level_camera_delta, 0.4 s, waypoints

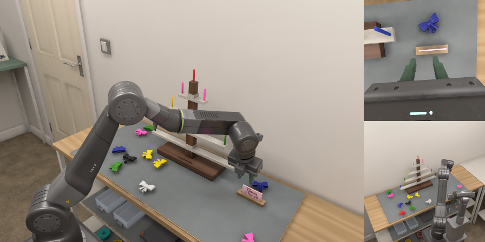R 246 650 770, 21 94 27, 78 1 -62, 37. Base. Camera 773, 1 48 88, 100 -2 0

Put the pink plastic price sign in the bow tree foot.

R525535494501500498500 B500500500
